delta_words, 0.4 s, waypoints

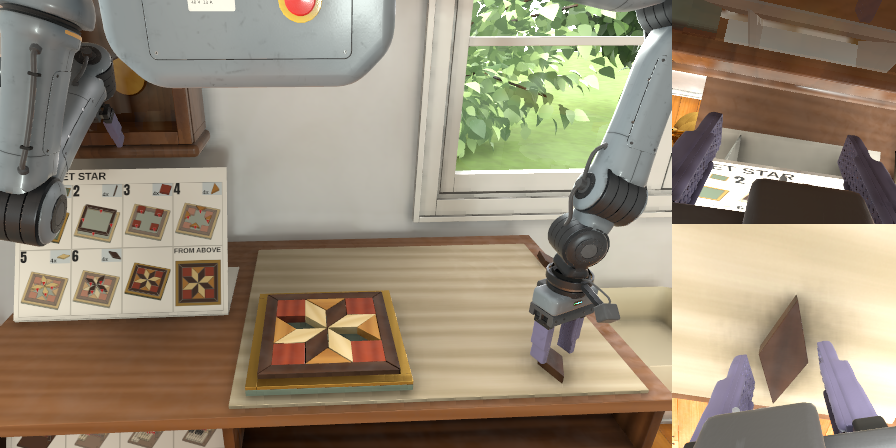R 372 553 680, 0 100 0, 91 0 42, 52. L -496 272 990, -3 83 56, 100 0 5, 94. Base. Camera 595, 0 42 91, 100 0 0

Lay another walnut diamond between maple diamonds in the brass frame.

R left 1 down 12 L right 1 B499500500
